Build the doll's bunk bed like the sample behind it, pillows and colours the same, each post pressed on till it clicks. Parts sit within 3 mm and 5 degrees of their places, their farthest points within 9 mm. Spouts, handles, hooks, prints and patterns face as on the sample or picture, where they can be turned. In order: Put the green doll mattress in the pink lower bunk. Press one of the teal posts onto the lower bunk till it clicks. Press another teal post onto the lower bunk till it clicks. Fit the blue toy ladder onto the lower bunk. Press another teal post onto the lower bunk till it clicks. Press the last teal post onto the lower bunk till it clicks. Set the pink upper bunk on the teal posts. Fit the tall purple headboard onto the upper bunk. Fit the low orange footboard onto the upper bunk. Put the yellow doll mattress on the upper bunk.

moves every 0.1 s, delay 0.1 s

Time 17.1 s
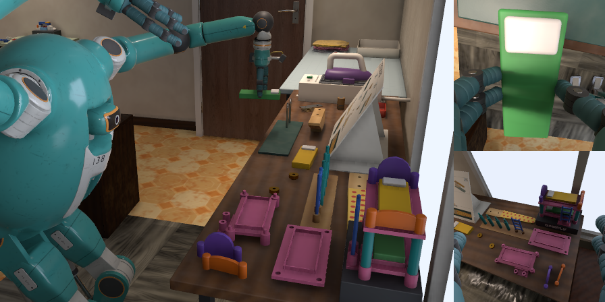C522 R477525474585551513511508401126t500425646i512574647m488574647e391530411 L529604664500600500485500401050t500533645i512466646m488466646e456561669

hold
L499496494499498497500
L498491487497496494500
L497486480495494491500
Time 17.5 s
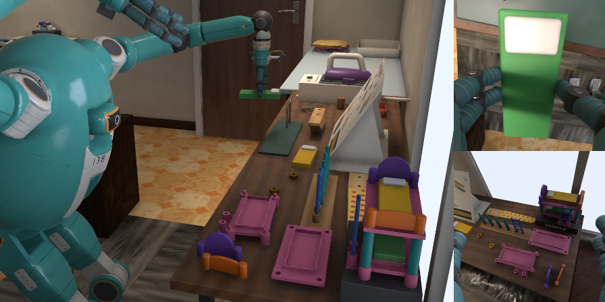C522 R477525474585551513511508401126t500425646i512574647m488574647e391530411 L529602662504600498488499401050t500533645i512466646m488466646e454560670

L497484474494492488500
L497485470492490487500
L496487467490490487500
L495490465489491488500
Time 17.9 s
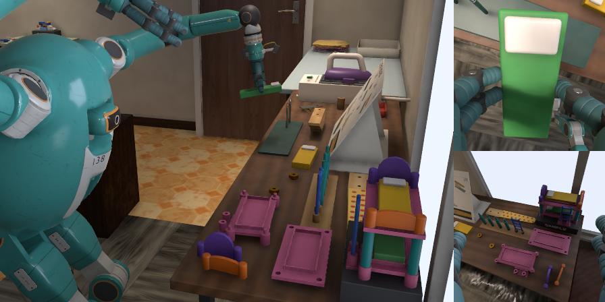C522 R477525474585551513511508401126t500425646i512574647m488574647e391530411 L528596649523597489500489401050t500533645i512466646m488466646e444554675

L495492462488491490500
L496494457486490493500
L496497452486489496500
L496500449487488501500
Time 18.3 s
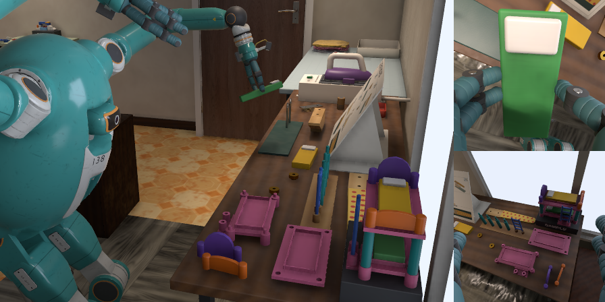C522 R476525474585551513511508401126t500425646i512574647m488574647e391530411 L526593630536590476513470405050t500533645i512466646m488466646e438549677

L496502447489488504500
L497504445490489507500
L497505445490489508500
L496506446491489509500
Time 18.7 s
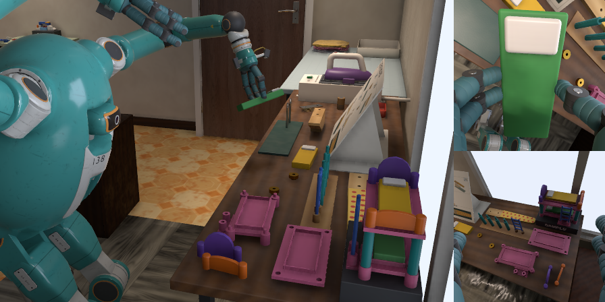C522 R477525474585551513511507401126t500425646i512574647m488574647e391530411 L524595607533589468531458415050t500533645i512466646m488466646e450560673

L496506446491489509500
L496506446492488510500
L496507446492488510500
L496507447493489510500
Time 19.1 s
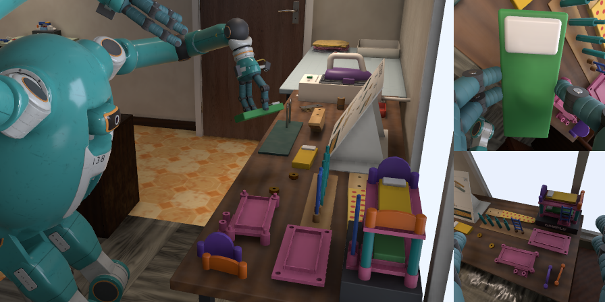C522 R477525474585551513511507401126t500425646i512574647m488574647e391530411 L522598583526589463551455427050t500533645i512466646m488466646e464569662

L496507446493489510500
L496506446493488510500
L496507446494488511500
L496508447495488511500
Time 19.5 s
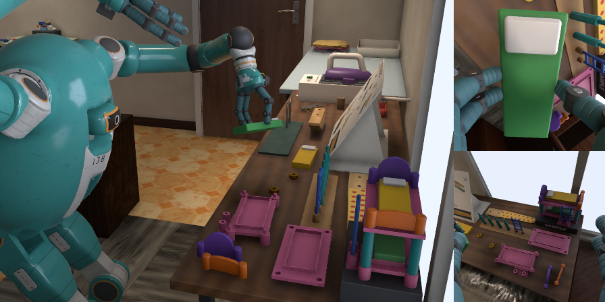C522 R477525474585551513511507401126t500425646i512574647m488574647e391530411 L520601560519589458570458442050t500533645i512466646m488466646e477575647

L496510447496489511500
L496511447498489511500
L496513448501488511500
L496514452506489511500
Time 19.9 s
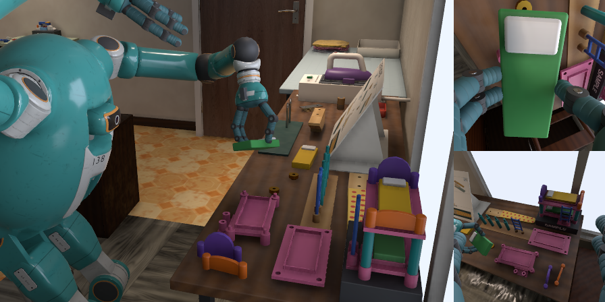C522 R477525474585551513511507401126t500425646i512574647m488574647e391530411 L518606537511590458585470456050t500533645i512466646m488466646e486579627

L497516458510490510500
L497516463513490508500
L497517466514491507500
L498518468515491505500
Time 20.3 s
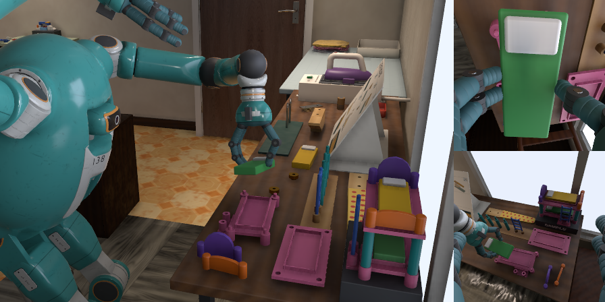C522 R477525474585551513511507401126t500425646i512574647m488574647e391530411 L517613521503597476593489466050t500533645i512466646m488466646e490576603

L498521470515491504500
L498522474514492503500
L498522478512493502500
L499521486508495501500
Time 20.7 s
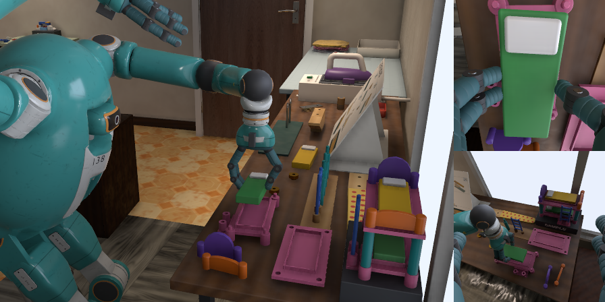C522 R477525474585551513511507401126t500425646i512574647m488574647e391530411 L516622510499600497597500476050t500533645i512466646m488466646e488573580

L500519493504497500500
L501512498501499500500
L500504500
hold
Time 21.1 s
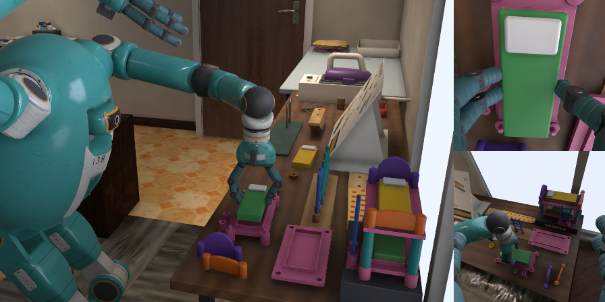C522 R477525474585551513511507401126t500425646i512574647m488574647e391530411 L516628508499600501598502479050t500533645i512466646m488466646e486575576

hold
hold
L500501501501500502500
L500501501502499503500
L500501501502499504500
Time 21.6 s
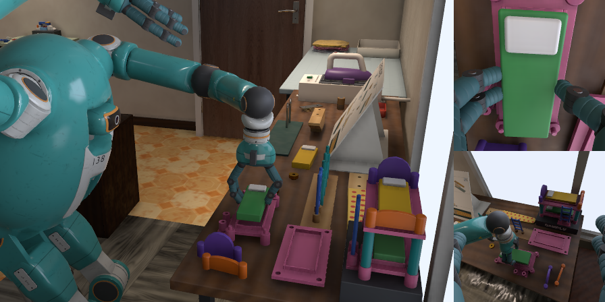C522 R477525474585551513511507401126t500425646i512574647m488574647e391530411 L515628508497600502598503479050t500533645i512466646m488466646e486575575

L500501501502500504500
L500503501502500502500
L500505500
L501505499
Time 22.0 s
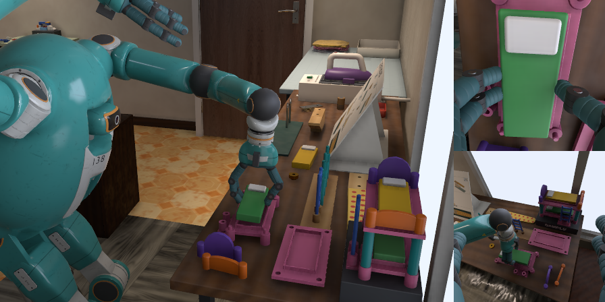C522 R477525474585551513511508401126t500425646i512574647m488574647e391530411 L515629509493600504598508480050t500533645i512466646m488466646e485574572

L502502497
L502501497499500499500
L501502498498500498500
L500503500498500497500
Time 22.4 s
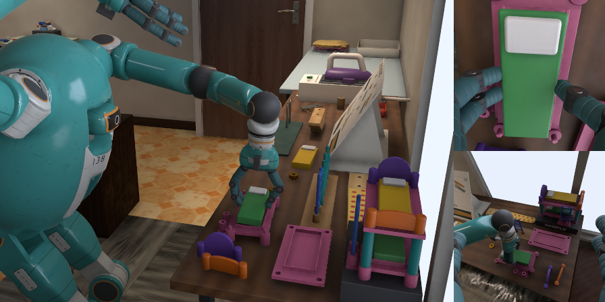C522 R477525474585551513511508401126t500425646i512574647m488574647e391530411 L516630508494600503598507480050t500533645i512466646m488466646e485575572

L500503501498500497500
L499504501498500497500
L499505501498500497500
L499505501498500498500
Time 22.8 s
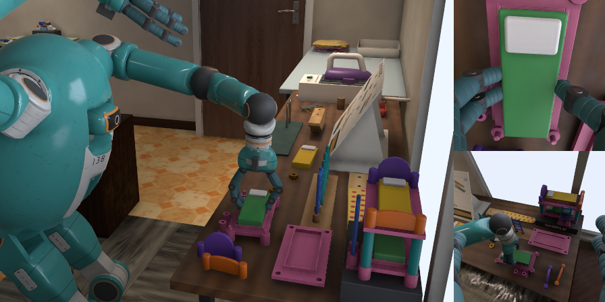C522 R477525474585551513511508401126t500425646i512574647m488574647e391530411 L516632508498600500598502479050t500533645i512466646m488466646e486577576

hold
hold
hold
Lt500488497i500510498m500511498
Lt500501500i500501500m500501500
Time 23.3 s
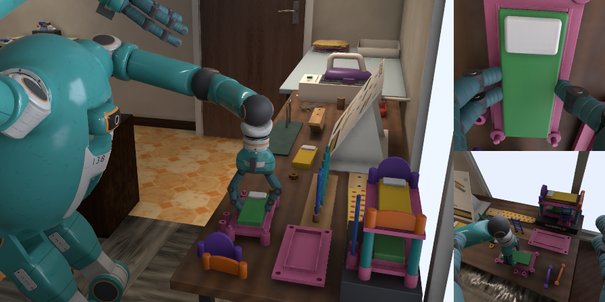C522 R477525474585551513511508401126t500425646i512574647m488574647e391530411 L516633508499600499598500480051t500534645i512466646m488466646e486578577

Lt500501500i500499500m500499500
Lt500502500i500497500m500497500
Lt500503500i500496500m500496500
Lt500507500i500493500m500493500
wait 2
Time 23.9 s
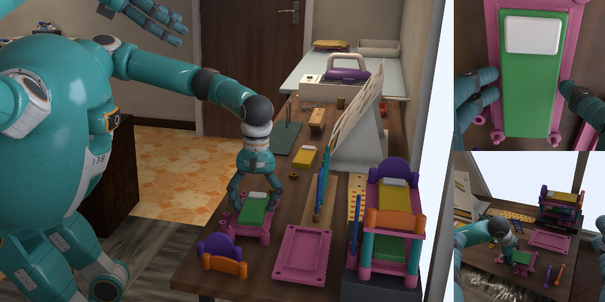C522 R477525474585551513511508401126t500425646i512574647m488574647e391530411 L516633508499600499598500480065t500541645i512459647m488459647e486578577

Lm500499500
hold
L500495500
L500485500
L501476501500501499500t500491500i500508500m500508500
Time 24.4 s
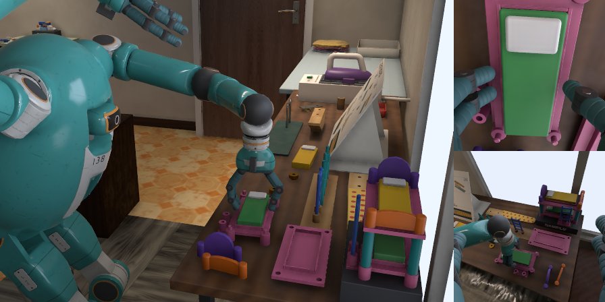C522 R477525474585551513511508401126t500425646i512574647m488574647e391530411 L516630508499600499598500479068t500543645i512458646m488458646e486576577

L503471503499503498500t500488500i500512500m500512500
L505472507499507497500t500488500i500512500m500512500
L507477511498511495500t500489500i500512500m500512500
L510483514498514493500t500496499i500504499m500504499
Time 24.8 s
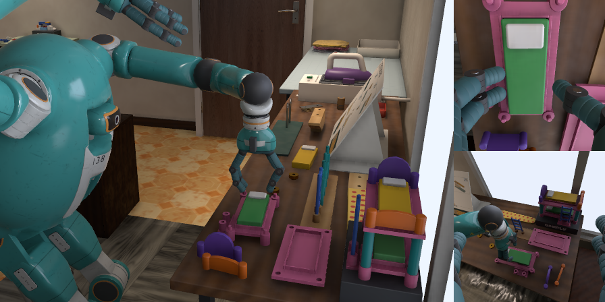C522 R477525474585551513511508401126t500425646i512574647m488574647e391530411 L518618511504600497595495470041t500529645i512471647m488471647e488571581

L512485516498516491500t500482495i500514497m500514497
L513486517498516491500t500498500i500502500m500501500
L513488519499516491500t500486496i500512497m500512497
L514490520500516491500t500504502i500498501m500498501
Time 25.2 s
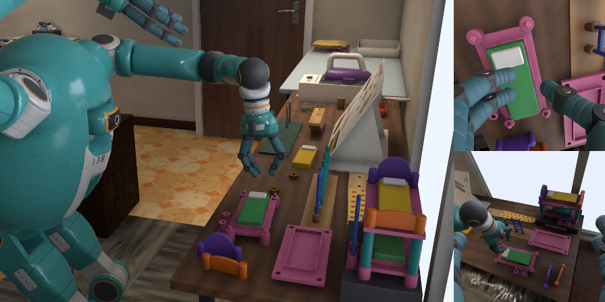C522 R477525474585551513511508401126t500425646i512574647m488574647e391531411 L523612518517598492584482449023t500519643i512479645m488479645e491568593

L515493520500516491500t500505502
L515494520500516491500i500495502m500495502
L515495521501515491500i500498501
L515496521501515490500
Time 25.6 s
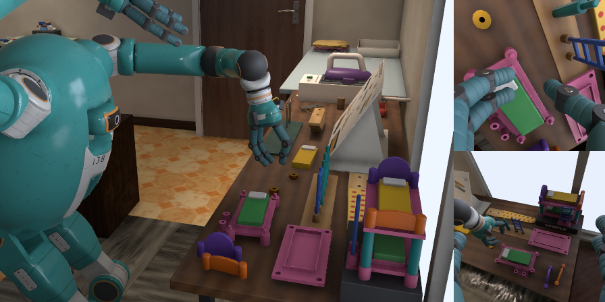C522 R477525474585551514511508401126t500425646i512574647m488574647e391531411 L530609527528595487566472431029t500524645i512477646m488477646e491567604

L516497521501515490500
L515497521502515490500
L515497521503515489500
L516497521503515489500
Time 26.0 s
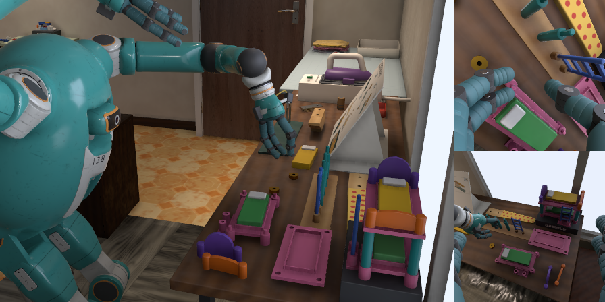C522 R477525474585551514511508401126t500425646i512574647m488574647e391531411 L537608536539590483544465417030t500524645i512477646m488477646e490566616

L516497522503514489500
L515498522504514489500
L515498521504514489500
L516498521504514489500
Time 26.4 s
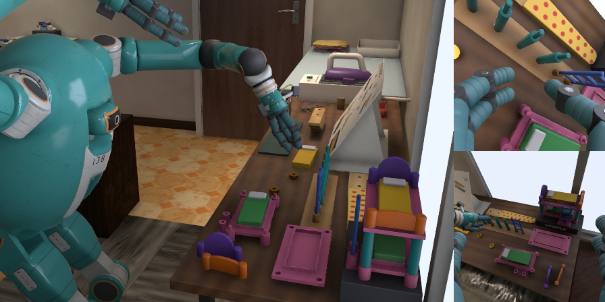C522 R477525474585551513511508401126t500425646i512574647m488574647e391531411 L544606545549584478519465408030t500524645i512477646m488477646e487566626

L516498521505513489500
L516498521506513488500
L515500521506513488500
L515501521506512488500
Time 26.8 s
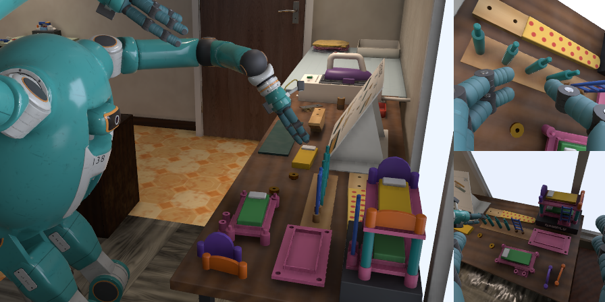C522 R477525474585551513511508401126t500425646i512574647m488574647e391530411 L551606554558577474495472404030t500524645i512477646m488477646e484566636

L515502521506512487500
L515505521507512487500
L515508521507511488500
L515511519507510488500
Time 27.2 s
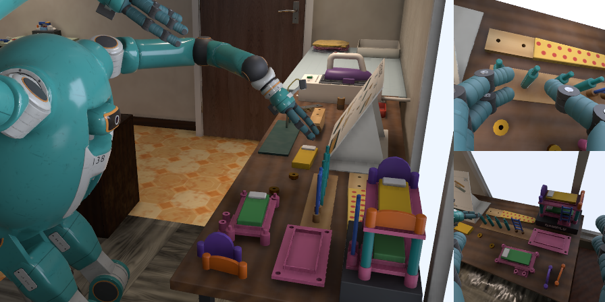C522 R477525474585551513511508401126t500425646i512574647m488574647e391530411 L558607563567568470474484405030t500524645i512477646m488477646e480567644

L513513517507510488500
L510512514506509489500
L507510511505506492500
L504506506503503495500
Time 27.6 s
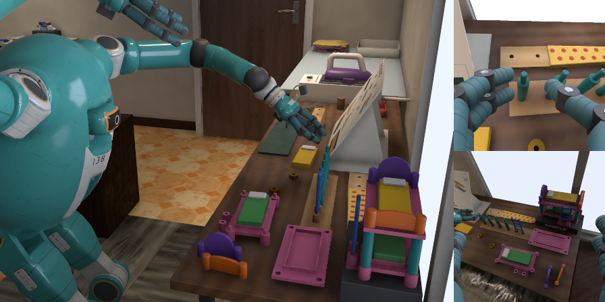C522 R477525474585551513511508401126t500425646i512574647m488574647e391530411 L563612569573560467461498408030t500524645i512477646m488477646e477569648

L502503502
hold
hold
hold
L502506498
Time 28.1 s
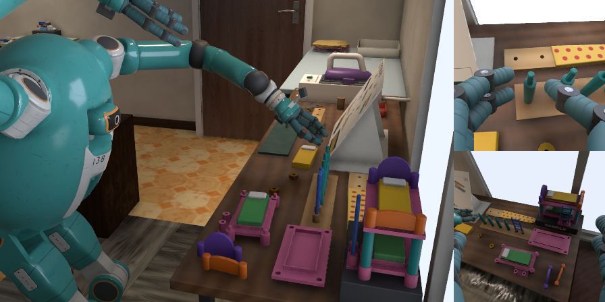C522 R477525474585551513511508401126t500425646i512574647m488574647e391530411 L563613569574559467460500408030t500524645i512477646m488477646e476570648

L504514496500500501500
L506522496
L507524497
L507522497
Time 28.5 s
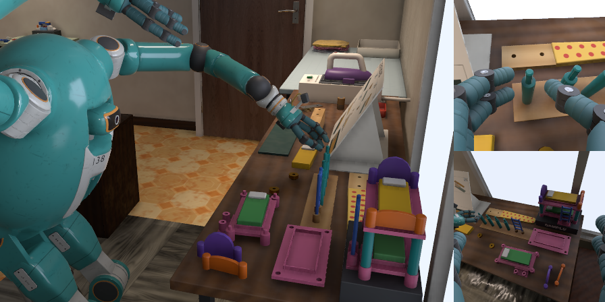C522 R477525474585551513511508401126t500425646i512574647m488574647e391530411 L565620568573560467460499408030t500524645i512477646m488477646e478575645

L506517497
L504513498
L503510499
L502506500
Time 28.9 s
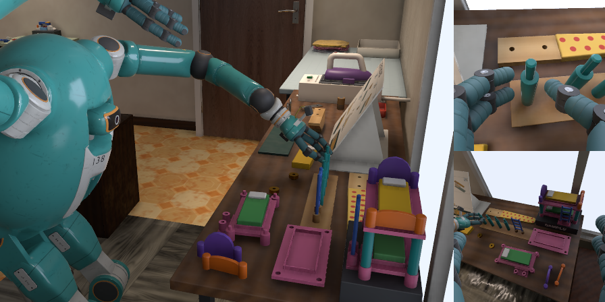C522 R477525474585551513511507401126t500425646i512574647m488574647e391530411 L568626567573559467460499409030t500524645i512477646m488477646e478579643

hold
hold
Lt500497500i500504500m500504500
Lt500496500i500505500m500505500
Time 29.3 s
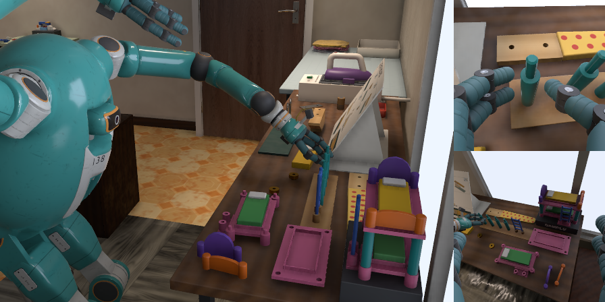C522 R477525474585551513511507401126t500425646i512574647m488574647e391530411 L568627567574559467460499408028t500523645i512478646m488478646e479579643

Li500505500
Lt500496500i500505500m500505500
Lt500496500i500505500m500505500
Lt500496500i500505500m500505500
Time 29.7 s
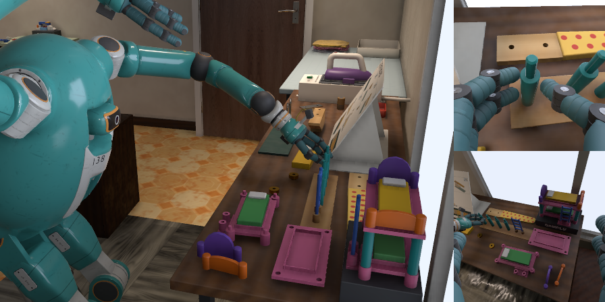C522 R477525474585551513511508401126t500425646i512574647m488574647e391530411 L568627567574559467460499408017t500518645i512484647m488484647e479579643

Lt500496500i500505500m500505500
Lt500501500i500501500m500505500
Lm500505500
Lt500485494i500512495m500510495
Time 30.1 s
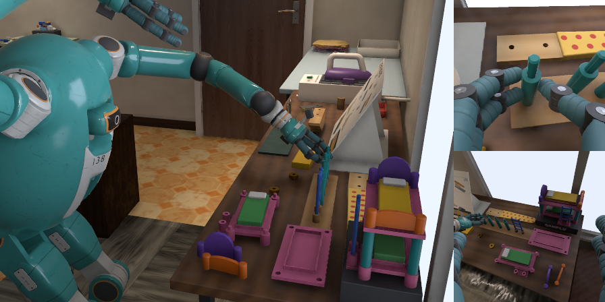C522 R477525474585551513511508401126t500425646i512574647m488574647e391530411 L568627567574559467460500408014t500519645i512486647m488488647e478579643

Lt500470484i500523489m500520489
Lt500470484i500522489m500520489
Li500523489
L500495500t500473485
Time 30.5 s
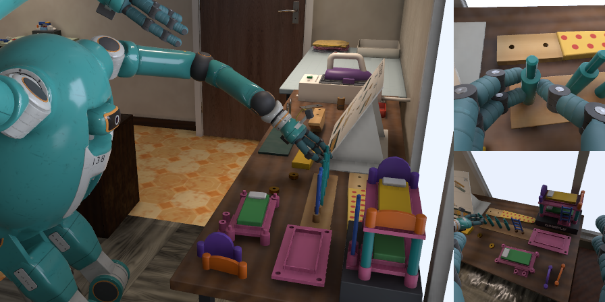C522 R477525474585551513511508401126t500425646i512574647m488574647e391530411 L568627567574559467460500408009t500515644i512487646m488490646e478579643

L500490500e501491501
L501486500e501488502
L501484500
L500486500
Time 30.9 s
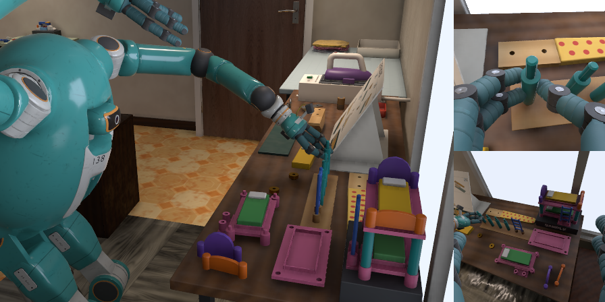C522 R477525474585551513511508401126t500425646i512574647m488574647e391530411 L568622567574559467460500408009t500515644i512487646m488490646e479575643

L500487500
L500493500
hold
hold
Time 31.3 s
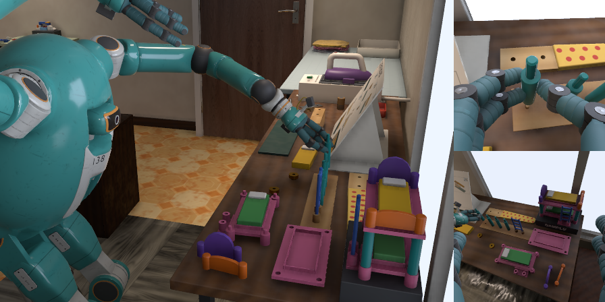C522 R477525474585551513511508401126t500425646i512574647m488574647e391530411 L568619567574559467460500408009t500515644i512487646m488490646e479573643

hold
L499489500501501501500
L498479499503503502500
L492472497505504502500t500472484i500525488m500521489
L482473494506504503500t500473486i500523489m500519491
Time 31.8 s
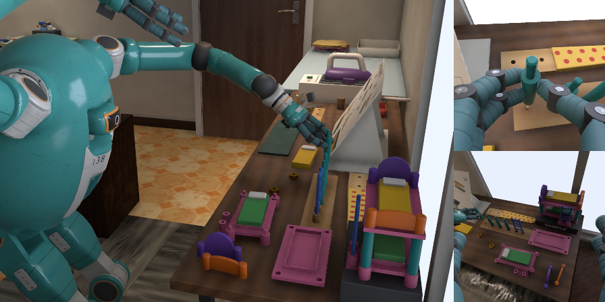C522 R477525474585551513511507401126t500425646i512574647m488574647e391530411 L567613566572562467457501410009t500515644i512487646m488490646e479568644

L469476488507504504500
L459482482509505504500
L454487478509505504500e503483495
L454491474509505504500t500470482i500526486m500523488e506485489
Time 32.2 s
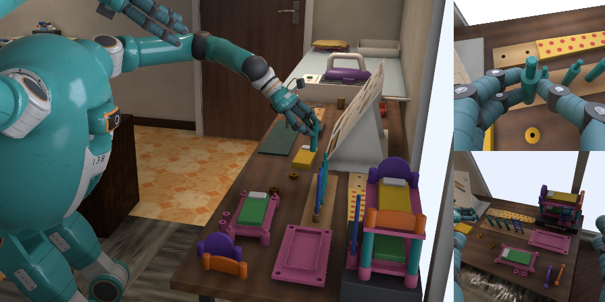C522 R477525474585551513511507401126t500425646i512574647m488574647e391530411 L553604561566569470451510413009t500514644i512487646m488490646e480560644

L455494470507506503500t500467479i500529484m500526486e508490485
L458494466506507503500m500525486
L461496462504508503500t500471483i500526487m500522488
L465495458502509502500t500474486i500524489m500520490
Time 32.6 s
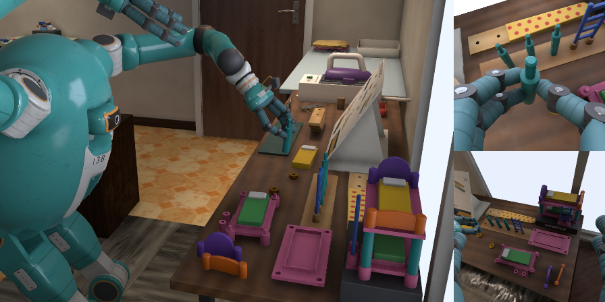C522 R477525474585551513511507401126t500425646i512574647m488574647e391530411 L534601547561574472443516420008t500514644i512487646m488490646e484557636

L470496455500509502500
L475496452498509501500i500524488
L481497450495510500500e510502468
L486497448494510500500
